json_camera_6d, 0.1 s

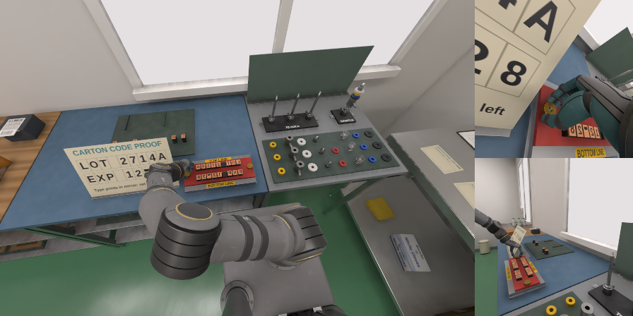R -214 66 742, -1 54 84, 32 -80 51, 19, tips 10 23 104, 18 54 105, 4 54 105. Base. Head -9 57. Camera 705, 0 -54 -84
{"arm": {"position": [-0.214, 0.066, 0.742], "rotation": [-0.948, -0.272, 0.166, 0.319, -0.797, 0.513], "gripper": 0.019, "thumb": [0.010, 0.023, 0.104], "index": [0.018, 0.054, 0.105], "middle": [0.004, 0.054, 0.105]}, "base": [0.000, 0.000, 0.000], "head": [-0.149, 1.002]}

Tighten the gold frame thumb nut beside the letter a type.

{"arm": {"position": [-0.214, 0.065, 0.742], "rotation": [-0.908, -0.356, 0.221, 0.419, -0.764, 0.491], "gripper": 0.005, "thumb": [0.011, 0.024, 0.104], "index": [0.018, 0.054, 0.105], "middle": [0.004, 0.054, 0.105]}, "base": [0.000, 0.000, 0.000], "head": [-0.149, 1.002]}
